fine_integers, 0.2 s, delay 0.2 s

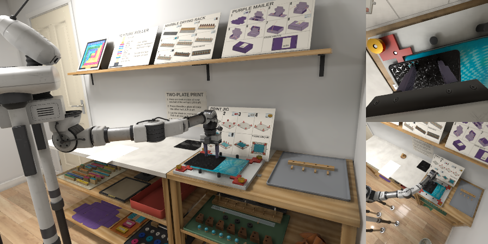R 923 -26 841, 1 0 -100, 51 -86 1, 57. Base. Camera 294 -1058 1326, 40 89 -23, 90 -43 -7
92300,-2590,84088,30284,8227,127,5682,0,0,0

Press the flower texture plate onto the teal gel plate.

91587,-3075,84748,30258,8217,54,5688,-10,10,2
